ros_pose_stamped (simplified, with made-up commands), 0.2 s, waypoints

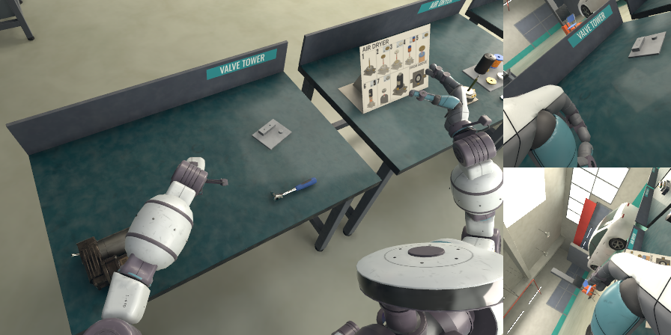R 561 -552 447, 96 27 10, 27 -96 4, 119, tips 21 -14 152, 30 130 154, 6 130 155. L 825 124 100, 2 0 -100, -89 45 -2, 0, tips 24 -44 133, 28 -66 136, 9 -55 81. Base. Camera 209 401 1134, 45 -37 -81, -58 -81 5
right_pose: {position: {x: 0.5613, y: -0.5518, z: 0.4468}, orientation: {x: -0.661, y: -0.104, z: -0.738, w: 0.088}}
right_gripper: {position: 0.1190}
right_thumb: {thumb_x: 0.0213, thumb_y: -0.0136, thumb_z: 0.1519}
right_index: {index_x: 0.0299, index_y: 0.1296, index_z: 0.1536}
right_middle: {middle_x: 0.0057, middle_y: 0.1303, middle_z: 0.1545}
left_pose: {position: {x: 0.8251, y: 0.1238, z: 0.1002}, orientation: {x: -0.524, y: 0.852, z: -0.004, w: 0.010}}
left_gripper: {position: 0.0000}
left_thumb: {thumb_x: 0.0244, thumb_y: -0.0441, thumb_z: 0.1334}
left_index: {index_x: 0.0276, index_y: -0.0656, index_z: 0.1358}
left_middle: {middle_x: 0.0088, middle_y: -0.0550, middle_z: 0.0809}
base: {forward: 0.0000, left: 0.0000, turn_left: 0.000}

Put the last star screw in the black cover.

right_pose: {position: {x: 0.5614, y: -0.5518, z: 0.4467}, orientation: {x: -0.661, y: -0.104, z: -0.738, w: 0.087}}
left_pose: {position: {x: 0.7924, y: 0.2241, z: 0.1113}, orientation: {x: -0.527, y: 0.850, z: 0.000, w: -0.001}}
left_thumb: {thumb_x: 0.0250, thumb_y: -0.0484, thumb_z: 0.1314}
left_index: {index_x: 0.0284, index_y: -0.0620, index_z: 0.1336}
left_middle: {middle_x: 0.0088, middle_y: -0.0550, middle_z: 0.0808}
base: {forward: -0.0004, left: -0.0005, turn_left: 0.000}
